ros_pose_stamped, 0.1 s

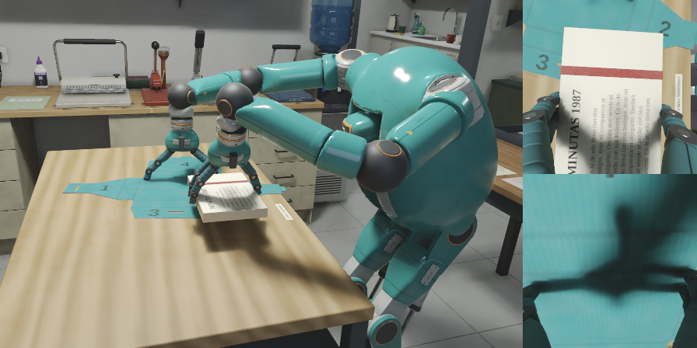R 613 -125 840, 1 9 -100, -98 18 1, 126, tips 0 -98 129, 12 97 132, -12 97 132. L 559 144 917, 0 -32 -95, -100 1 0, 126, tips 0 76 145, 12 -73 146, -12 -73 146. Base. Camera 779 1070 1335, -29 -88 -36, -95 30 4
right_pose: {position: {x: 0.6135, y: -0.1253, z: 0.8399}, orientation: {x: -0.638, y: 0.768, z: 0.032, w: 0.032}}
right_gripper: {position: 0.1261}
right_thumb: {thumb_x: 0.0000, thumb_y: -0.0976, thumb_z: 0.1293}
right_index: {index_x: 0.0115, index_y: 0.0969, index_z: 0.1320}
right_middle: {middle_x: -0.0115, middle_y: 0.0966, middle_z: 0.1322}
left_pose: {position: {x: 0.5587, y: 0.1438, z: 0.9166}, orientation: {x: 0.695, y: -0.701, z: 0.113, w: 0.113}}
left_gripper: {position: 0.1261}
left_thumb: {thumb_x: 0.0000, thumb_y: 0.0762, thumb_z: 0.1447}
left_index: {index_x: 0.0115, index_y: -0.0726, index_z: 0.1462}
left_middle: {middle_x: -0.0115, middle_y: -0.0732, middle_z: 0.1460}
base: {forward: 0.0000, left: 0.0000, turn_left: 0.000}

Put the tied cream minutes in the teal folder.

right_pose: {position: {x: 0.6011, y: -0.1179, z: 0.8329}, orientation: {x: -0.722, y: 0.692, z: -0.002, w: 0.007}}
right_thumb: {thumb_x: 0.0000, thumb_y: -0.0952, thumb_z: 0.1312}
right_index: {index_x: 0.0115, index_y: 0.0964, index_z: 0.1323}
right_middle: {middle_x: -0.0115, middle_y: 0.0970, middle_z: 0.1318}
left_pose: {position: {x: 0.5562, y: 0.1465, z: 0.9176}, orientation: {x: 0.696, y: -0.700, z: 0.113, w: 0.113}}
left_gripper: {position: 0.1175}
left_thumb: {thumb_x: 0.0000, thumb_y: 0.0434, thumb_z: 0.1524}
left_index: {index_x: 0.0115, index_y: -0.0482, index_z: 0.1514}
left_middle: {middle_x: -0.0115, middle_y: -0.0488, middle_z: 0.1520}
base: {forward: 0.0000, left: -0.0001, turn_left: 0.000}
